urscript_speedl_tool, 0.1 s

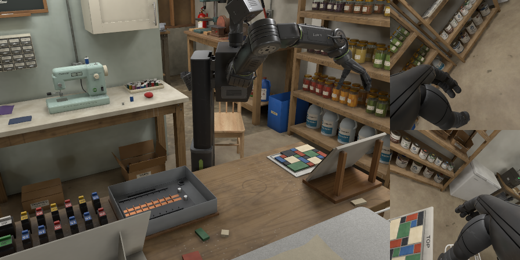R 580 401 1260, 0 100 0, 99 0 -11, 81, tips 13 -10 103, 18 89 104, 3 90 105, -11 90 102, -24 88 86. L 282 674 2077, -1 100 0, -99 -1 -11, 32, tips 13 -17 104, 20 -61 105, 5 -62 105, -9 -34 55, -18 -33 50. Base. Camera 837, -1 41 91, 100 3 0

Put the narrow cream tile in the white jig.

speedl(in_tool([0.000, 0.000, 0.089, 0.00, 0.00, 0.00]), a=5) # right
rq_move(0) # right
set_thumb([0.000, 0.000, 0.000]) # right
set_index([0.000, 0.000, 0.000]) # right
set_middle([0.000, 0.000, 0.000]) # right
set_ring([0.000, 0.000, 0.000]) # right
set_little([0.000, 0.000, 0.000]) # right
speedl(in_tool([-0.003, 0.002, 0.083, 0.00, 0.00, 0.00]), a=5) # left
rq_move(156) # left
set_thumb([0.000, 0.000, 0.000]) # left
set_index([0.000, 0.000, 0.000]) # left
set_middle([0.000, 0.000, 0.000]) # left
set_ring([0.000, 0.000, 0.000]) # left
set_little([0.000, 0.000, 0.000]) # left
set_base([0.000, 0.000, 0.00])
